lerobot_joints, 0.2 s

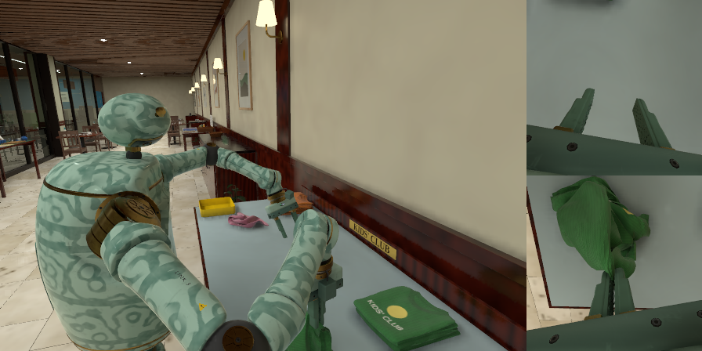R joints 58 58 -48 116 123 -132 -8, 431 -304 194, 2 0 -100, 97 25 2, 4. L joints 105 43 -111 98 107 -56 -18, 557 161 192, 28 -34 -90, -96 -10 -26, 53. Torso joints 333. Base. Camera 167 -831 659, 27 93 -23, 96 -28 -3
{"right_j1.pos": 58.4, "right_j2.pos": 58.0, "right_j3.pos": -47.6, "right_j4.pos": 116.1, "right_j5.pos": 122.8, "right_j6.pos": -132.0, "right_j7.pos": -7.9, "right_grip.pos": 4, "left_j1.pos": 105.4, "left_j2.pos": 43.4, "left_j3.pos": -111.2, "left_j4.pos": 98.3, "left_j5.pos": 106.9, "left_j6.pos": -55.6, "left_j7.pos": -18.3, "left_grip.pos": 48, "t1.pos": 333.1, "forward.pos": 0.0, "left.pos": 0.0, "turn_left.pos": 0.0}

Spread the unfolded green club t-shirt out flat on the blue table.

{"right_j1.pos": 66.4, "right_j2.pos": 59.2, "right_j3.pos": -49.3, "right_j4.pos": 120.2, "right_j5.pos": 128.7, "right_j6.pos": -134.3, "right_j7.pos": 0.7, "right_grip.pos": 6, "left_j1.pos": 103.1, "left_j2.pos": 48.2, "left_j3.pos": -107.9, "left_j4.pos": 99.0, "left_j5.pos": 111.7, "left_j6.pos": -52.8, "left_j7.pos": -25.8, "left_grip.pos": 48, "t1.pos": 333.2, "forward.pos": 0.0, "left.pos": 0.0, "turn_left.pos": 0.0}
